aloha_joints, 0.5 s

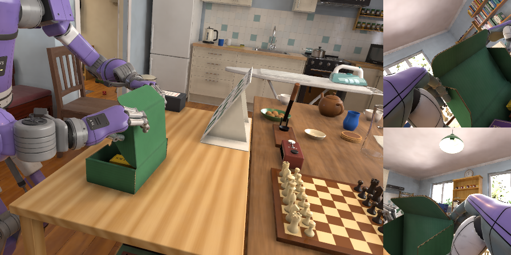R joints 58 43 -36 81 138 -40 -58, 582 -126 959, 16 81 -56, 67 33 67, 48, tips 13 15 124, 21 78 125, 4 78 125, -12 79 122. L joints 41 45 -33 117 23 -25 24, 542 100 933, 55 -35 -76, -64 41 -65, 46, tips 15 -16 125, 21 -77 125, 4 -77 125, -13 -79 122. Torso joints 437. Base. Camera 879 -705 1230, -22 91 -36, 96 27 11
[0.717, 0.784, -0.582, 2.035, 0.400, -0.428, 0.418, 0.48, 0.015, -0.016, 0.125, 0.021, -0.077, 0.125, 0.004, -0.077, 0.125, -0.013, -0.079, 0.122, 1.005, 0.754, -0.625, 1.411, 2.408, -0.694, -1.012, 0.49, 0.013, 0.015, 0.124, 0.021, 0.078, 0.125, 0.004, 0.078, 0.125, -0.012, 0.079, 0.122, 0.437, 0.000, 0.000, 0.000]

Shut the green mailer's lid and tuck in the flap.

[0.688, 0.878, -0.646, 2.031, 0.461, -0.283, 0.382, 0.49, 0.015, -0.015, 0.125, 0.022, -0.079, 0.125, 0.004, -0.077, 0.125, -0.013, -0.079, 0.122, 0.820, 0.750, -0.514, 1.508, 2.470, -0.687, -1.236, 0.48, 0.016, 0.016, 0.124, 0.022, 0.077, 0.125, 0.004, 0.078, 0.125, -0.013, 0.079, 0.121, 0.437, 0.000, 0.000, 0.000]
